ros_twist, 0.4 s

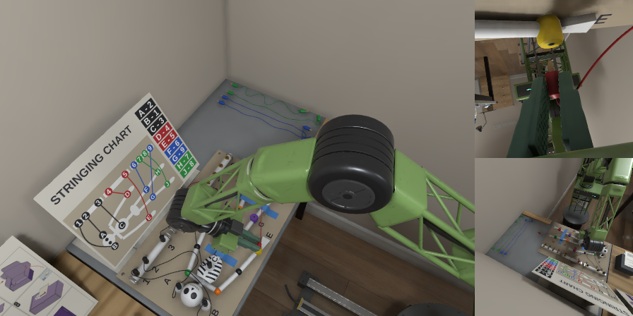R 767 113 72, -77 -23 -59, 28 -96 0, 12. Base. Camera 647 474 979, 28 -54 -80, -89 -46 0

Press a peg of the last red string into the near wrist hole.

twist: {linear: {x: 0.000, y: 0.000, z: 0.000}, angular: {x: 0.00, y: 0.00, z: 0.00}}
gripper: {position: 0.000}
cmd_vel: {linear: {x: 0.000, y: 0.000}, angular: {z: 0.000}}
